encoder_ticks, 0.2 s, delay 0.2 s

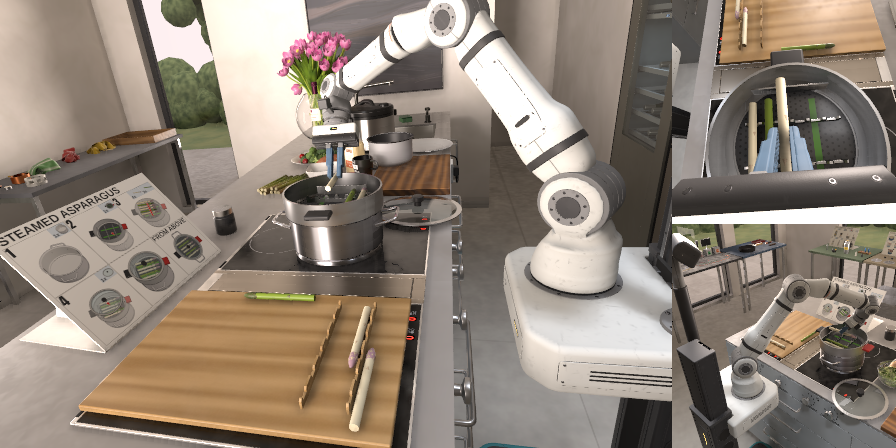R joints 33 33 83 28 86 49, 558 -195 1124, -2 58 -82, 100 2 -1, 12. Torso joints 549. Base. Camera 286 784 1419, 26 -88 -39, -97 -23 -11
2422,2422,2994,2372,3032,2603,12,549,0,0,2048

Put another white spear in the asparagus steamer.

2426,2444,3022,2373,2990,2576,10,549,0,0,2048
